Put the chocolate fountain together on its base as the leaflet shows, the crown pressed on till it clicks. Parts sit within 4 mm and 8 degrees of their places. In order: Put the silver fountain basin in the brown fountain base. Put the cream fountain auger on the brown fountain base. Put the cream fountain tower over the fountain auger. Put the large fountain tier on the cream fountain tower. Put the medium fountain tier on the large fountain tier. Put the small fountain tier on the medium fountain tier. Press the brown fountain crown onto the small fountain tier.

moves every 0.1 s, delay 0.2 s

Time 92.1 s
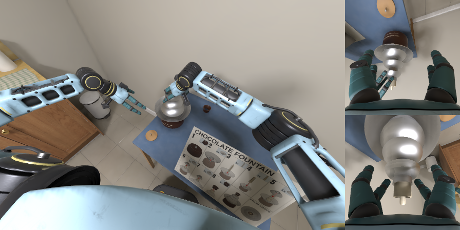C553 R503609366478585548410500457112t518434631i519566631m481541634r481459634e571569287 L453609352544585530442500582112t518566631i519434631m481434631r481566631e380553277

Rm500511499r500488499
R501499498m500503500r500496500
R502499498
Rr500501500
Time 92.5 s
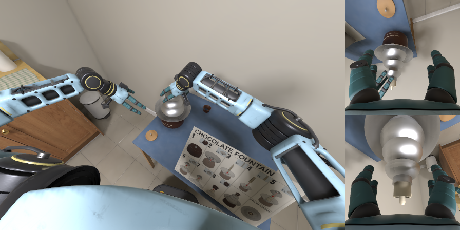C553 R503609366478585548410500457112t518434631i519566631m481567630r481433631e571569287 L453609352544585530442500582112t518566631i519434631m481434631r481566631e380553277

hold
hold
R504493491
R507487482
R512480473
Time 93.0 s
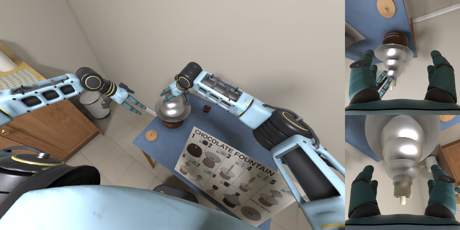C553 R503608366478585548410500457112t518434631i519566631m481567631r481434631e572569287 L453609352544585530442500582112t518566631i519434631m481434631r481566631e380553277

R516476468m500499500
R522473465500498500500
R528471464500495500500
R538469464500490500500
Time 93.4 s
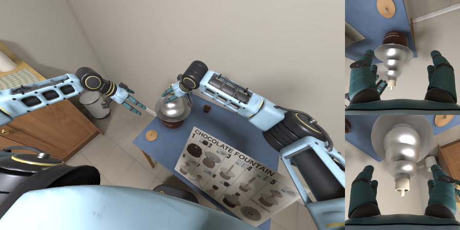C553 R506603358477585548410500457112t518434631i519566631m481566631r481434631e578568286 L453609352544585530442501582112t518566631i519434631m481434631r481566631e380553277

R548468466499486500500
R554467467499482500500
R557466468499481500500
R557466468500480500500
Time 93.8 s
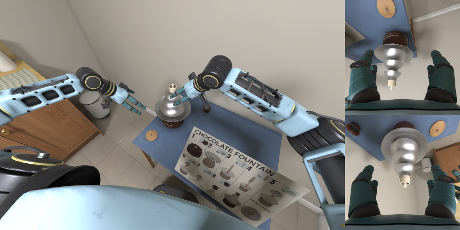C553 R518593348472584546414500448112t518434631i519566631m481566631r481434631e592567280 L453609352544585530442501582112t518566631i519434631m481434631r481566631e380553277

R555468470500481500500
R546473474500483499500
R535479480499487499500
R522487487499492500500
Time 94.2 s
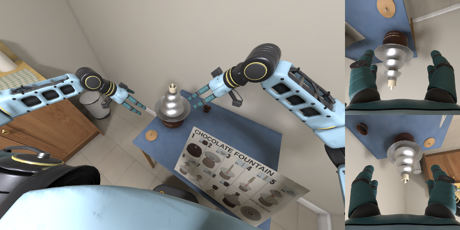C553 R534583338464584540427500432112t518434631i519566631m481566631r481434631e606564269 L453609352544585530442501582112t518566631i519434631m481434631r481566631e380553277

hold
hold
hold
hold
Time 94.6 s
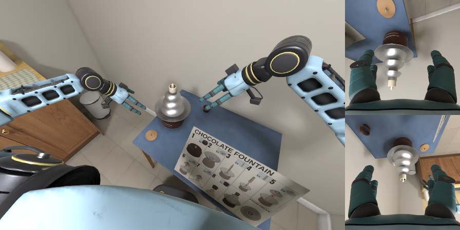C553 R541579334460585536433500426112t518434631i519566631m481566631r481434631e612563264 L453609352544585530442500582112t518566631i519434631m481434631r481566631e380553277

B501500501
B507500508
B519500521
B532500535
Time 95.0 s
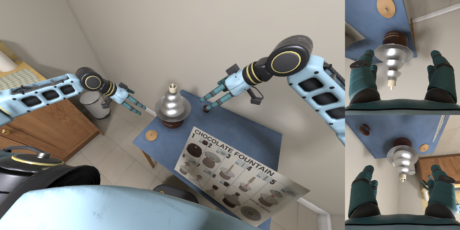C553 R542579335460585536433500426112t518434631i519566631m481566631r481434631e612563264 L453609353543585531442500582112t518566631i519434631m481434631r481566631e380553278

B541501545
R501502505 B546502550
B545502549
B540501543
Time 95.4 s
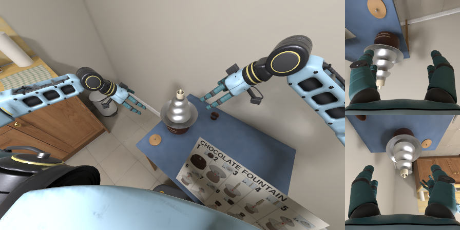C553 R542579335460585535433500426112t518434631i519566631m481566631r481434631e612563260 L453609353543585531442500581112t518566631i519434631m481434631r481566631e380554278

B529500533
B516500519
hold
hold
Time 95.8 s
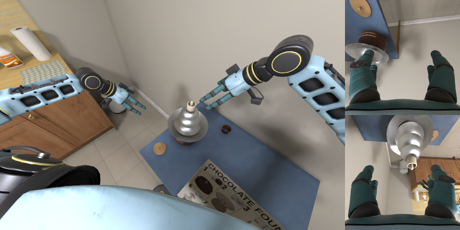C553 R541579333460585535433499426112t518434631i519566631m481566631r481434631e612563261 L453609351544585530442501581112t518566631i519434631m481434631r481566631e380551275

hold
hold
hold
hold
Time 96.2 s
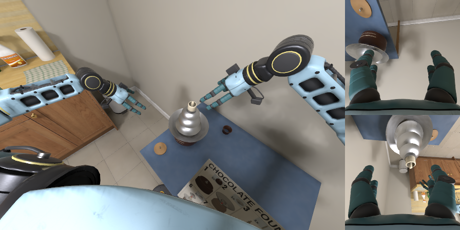C553 R542579334460585536433500426112t518434631i519566631m481566631r481434631e612563264 L453609352544585531442500582112t518566631i519434631m481434631r481566631e380552278

hold
hold
R507508499499503499500t500507500i500493500m500492500r500508500
R514519502498506498500t500512500i500488500m500487500r500512500
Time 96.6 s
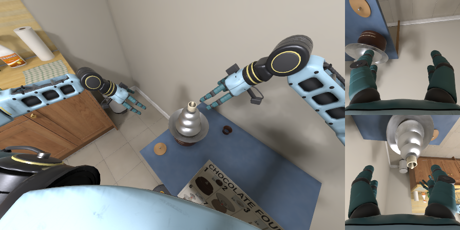C553 R541579334460585535433500426112t518434631i519566631m481566631r481434631e612563263 L453609352544585530442500582112t518566631i519434631m481434631r481566631e380553277

R524535505497510497500t500511500i500488500m500487500r500512500
R532546506496514496500t500511500i500489500m500488500r500511500
R538554507495516495500t500511500i500489500m500488500r500512500
R541558507494518494500t500511500i500489500m500488500r500512500
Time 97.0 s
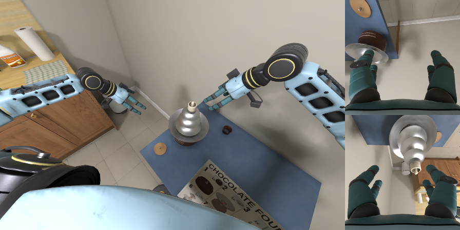C553 R546586336464586536428499430093t518446631i519555631m481553631r481446631e613564262 L453609352544585530442501582112t518566631i519434631m481434631r481566631e380553277

R542560507493518494500t500511500i500489500m500490500r500511500
R543561507493519494500t500504500i500496500m500495500r500504500
R542561508493519495500t500504500i500496500m500497500r500504500
R542561508493519495500i500497500m500496500r500504500
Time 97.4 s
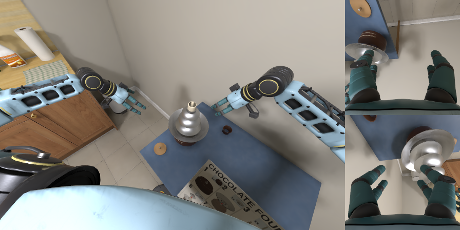C553 R560606339477591535415499447066t518459631i519542631m481540631r481459631e615570257 L453609352544585530442500582112t518566631i519434631m481434631r481566631e380553277

R543561508493519496500t500510499i500485499m500484499r500516499
R543561507492518496500t500503500i500496500m500495500r500505500
R543561508492518497500t500499500i500501500m500503500r500498500
R542561508492518497500i500505500e488513509
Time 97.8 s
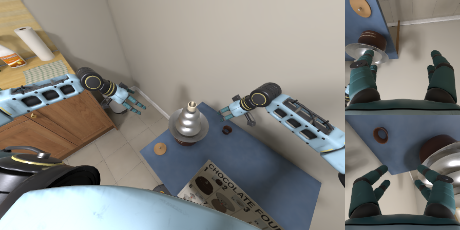C553 R572623341487594532407499463054t518465631i519535631m481533631r481467631e614574255 L453609352544585530442500581112t518566631i519434631m481434631r481566631e380553277

R541562508492518497500
R539561508493517497500
R530556506495514498500
R520548503497509499500
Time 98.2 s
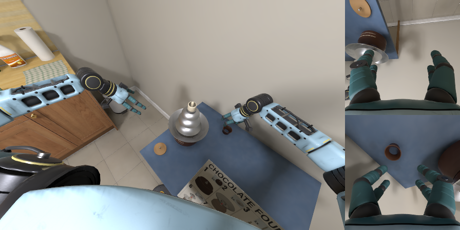C553 R585643344494597524402499481060t518462631i519538631m481538631r481462631e611578257 L453609352543585531442500581112t518566631i519434631m481434631r481566631e380553277

R510532501499505499500
hold
hold
hold
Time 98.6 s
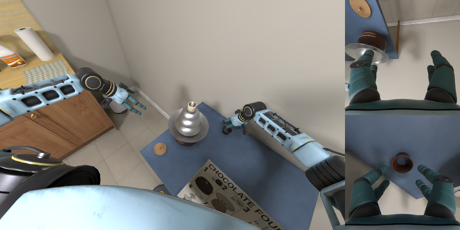C553 R592657345498598520400500491060t518462631i519538631m481538631r481462631e606583260 L453609352543585530442500581112t518566631i519434631m481434631r481566631e380553277

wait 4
R499499499
hold
hold
hold
R500509500t500505500i500495500m500495500r500505500
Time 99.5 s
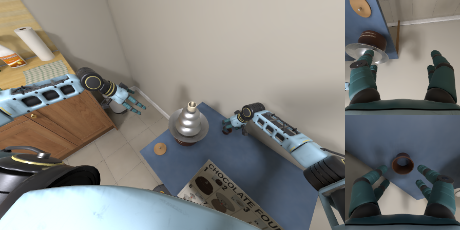C553 R592658345498598521400500491060t518462631i519538631m481538631r481462631e605583261 L453609352544585530442500582112t518566631i519434631m481434631r481566631e380553277

R500519500
R500528499t500505500i500495500m500495500r500505500
R500530499t500505500i500495500m500495500r500505500
R500529499t500505500i500495500m500495500r500505500
R501525499t500505500i500495500m500495500r500505500
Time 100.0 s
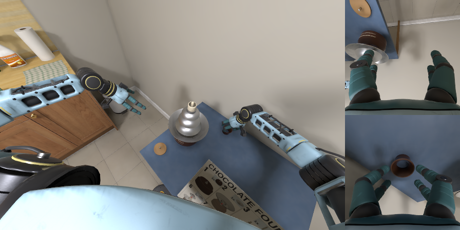C553 R591663346498598521400500491052t518467631i519534631m481534631r481466631e603585262 L453609352543585530442500581112t518566631i519434631m481434631r481566631e380553277

R500518499t500499500i500501500m500499500r500505500
Rt500498500i500502500m500501500r500506500
Rr500506500
Rr500506500
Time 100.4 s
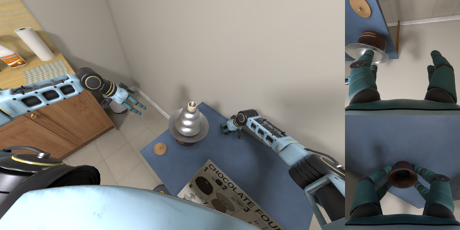C553 R592671346498598521400500491043t518471631i519530631m481530631r481471631e599588263 L453609352543585530442500581112t518566631i519434631m481434631r481566631e380553277

Rr500506500
Rr500506500
Rr500506500
Rr500506500
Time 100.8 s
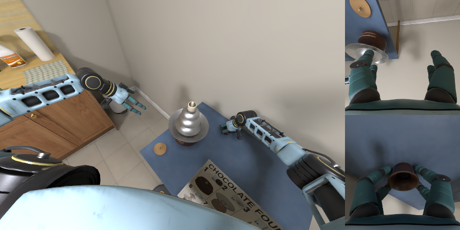C553 R591672346498598521400500491047t518469631i519532631m481531631r481478631e598589264 L453609352544585530442500582112t518566631i519434631m481434631r481566631e380553277

Rr500506500
R501497498t500513497i500480495m500480495r500518492
R501486498t500526491i500461485m500461485r500534479
R501475499t500534484i500449471m500451472r500543465
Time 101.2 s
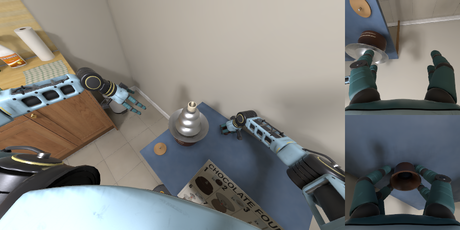C553 R591672346498598521400500491047t518469631i519533631m481532631r481483632e598589264 L453609352544585530442500582112t518566631i519434631m481434631r481566631e380553277

R500468499t500524489i500455475m500461478r500540470
R500469499t499521491i500457478m500470485r500534477
R500477499t499523489i500455475m500467481r500537473
Rt499525488i500453473m500465480r500538471
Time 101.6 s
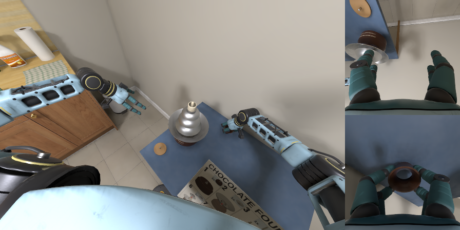C553 R592667346499598521400500491033t520479629i519528631m481518628r481489629e601587262 L453609352544585530442500582112t518566631i519434631m481434631r481566631e380553277

hold
hold
hold
R496488498499498500500
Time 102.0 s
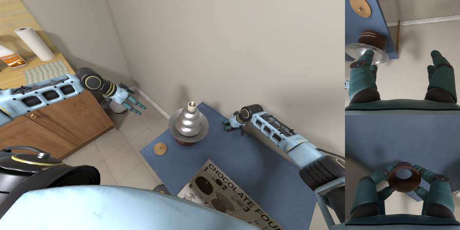C553 R592661346498598521400500491033t520479629i519528631m481518628r481489629e604585261 L453609352544585530442500582112t518566631i519434631m481434631r481566631e380553277

R490475498498496500500e506489502
R479460497498494501500e508484504
R469450497497492501500
R462444496496491501500
